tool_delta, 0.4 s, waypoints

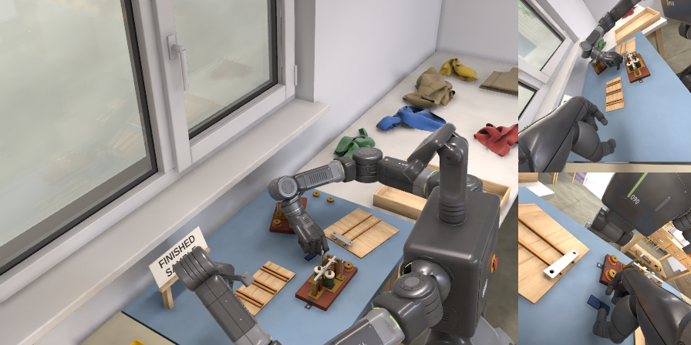R 120 1149 1321, 0 100 0, 71 0 -71, 15, tips 18 26 106, 17 68 108, 7 44 74, -9 40 66, -21 39 59. L -115 975 954, 0 100 1, -25 1 -97, 17, tips 15 -24 124, 15 -69 126, 7 -43 74, -10 -40 66, -21 -40 59. Base. Camera 1167, -2 54 84, 100 4 0

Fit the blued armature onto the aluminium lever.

R500500523500499501501t500500500i500500500m500500499r500500500l500500500 L500500500500500500501t500500500i500500500m500500499r500500500l500500500 B500500500
